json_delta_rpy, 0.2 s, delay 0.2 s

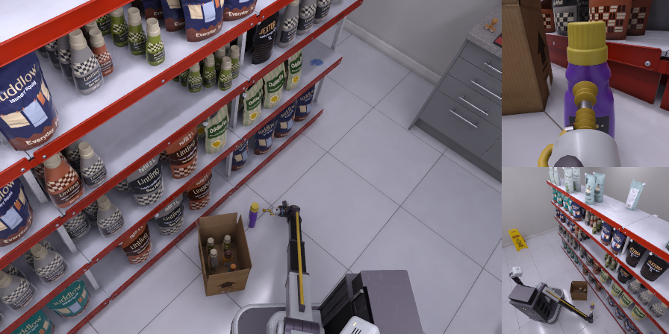R 80 -803 159, 99 4 16, 1 -98 20, 40. Camera 436 368 2390, -11 -55 -83, -99 5 10

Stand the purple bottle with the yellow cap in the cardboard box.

{"arm": {"position": {"x": -0.8, "y": 0.1, "z": 14.0}, "rotation": {"roll": 4.1, "pitch": 6.9, "yaw": -1.6}}}
